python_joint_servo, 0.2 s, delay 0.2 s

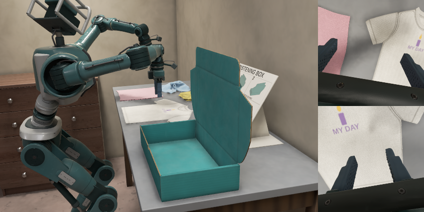R joints 103 20 -97 91 -78 87 -111, 463 -43 114, 0 0 -100, 1 -100 0, 50. L joints -42 140 51 103 111 -70 52, 491 207 205, 27 0 -96, 2 -100 0, 110. Torso joints 274. Base. Camera 187 -1486 497, 18 94 -29, 98 -20 -4
right.servo_j([1.797, 0.349, -1.699, 1.581, -1.356, 1.525, -1.937])
right.gripper.move(0.050)
left.servo_j([-0.726, 2.444, 0.899, 1.805, 1.945, -1.226, 0.915])
left.gripper.move(0.110)
torso.move(0.274)
base.move(0.000, 0.000, 0.000)

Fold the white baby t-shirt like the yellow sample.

right.servo_j([1.715, 0.260, -1.719, 1.223, -1.404, 1.516, -2.202])
